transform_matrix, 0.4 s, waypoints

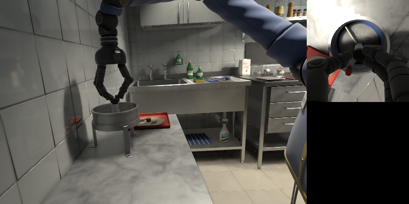R 754 3 1027, 0 0 -100, 66 75 0, 21, tips 0 -22 175, 15 18 177, -15 24 178. Camera 345 583 1147, 39 -89 -22, -92 -39 -5
matrix: -0.749 0.663 -0.001 0.754 0.663 0.749 0.000 0.003 0.001 -0.001 -1.000 1.027; gripper: 0.021; thumb: 0.000 -0.022 0.175; index: 0.015 0.018 0.177; middle: -0.015 0.024 0.178

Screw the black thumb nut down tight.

matrix: -0.821 0.567 0.069 0.721 0.569 0.822 0.020 -0.007 -0.046 0.056 -0.997 1.065; gripper: 0.044; thumb: 0.000 -0.034 0.176; index: 0.015 0.032 0.177; middle: -0.015 0.033 0.178
